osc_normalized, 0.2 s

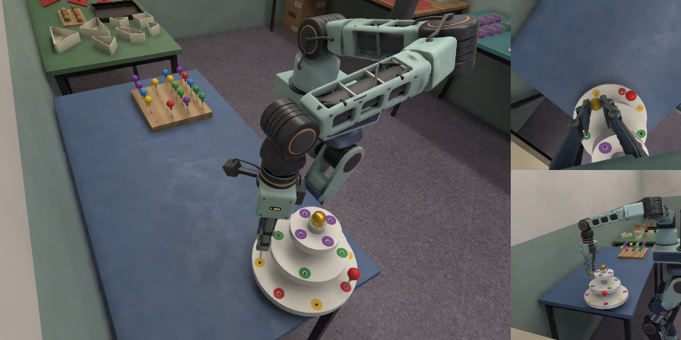R 416 353 152, 4 -2 -100, -55 -84 0, 24. Base. Camera 648 637 701, -40 -59 -70, -86 51 7

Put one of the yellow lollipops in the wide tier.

[-0.002, 0.003, -0.019, 0.000, 0.000, 0.000, 0.70, 0.000, 0.000, 0.000]
